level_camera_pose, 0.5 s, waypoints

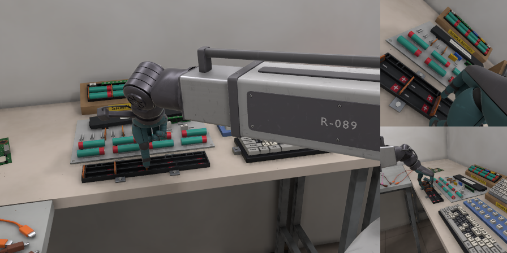R -117 465 795, 1 100 -4, -15 4 99, 19, tips 15 19 122, 16 73 123, 7 33 70, -8 28 65, -17 31 56. Base. Camera 494, -2 44 90, 100 4 0
R471616449501600496485504599019t500500500i500500500m500500500r500500500l500500500 B500500500

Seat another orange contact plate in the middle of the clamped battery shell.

R472616442503599485485515598028t500495500i499508500m500502512r499503512l500501509
